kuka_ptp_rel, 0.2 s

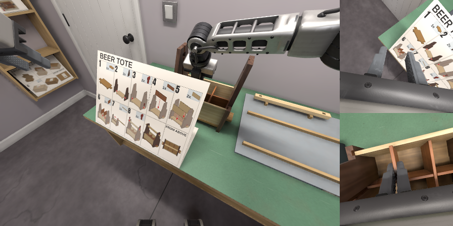R joints 101 21 -109 80 -102 77 91, 581 -128 142, 37 -21 -91, -48 -87 0, 5. L joints 119 80 -85 134 -98 93 62, 391 312 317, 61 11 -78, 18 -98 0, 36. Torso joints 466. Base. Head 0 49. Camera 118 0 456, 66 0 -75, 0 -100 0

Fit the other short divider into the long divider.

R: PTP_REL {A1 -1.28, A2 -0.15, A3 -0.56, A4 -0.13, A5 -1.05, A6 -1.06, A7 0.68}
R: GRIP(0.1)
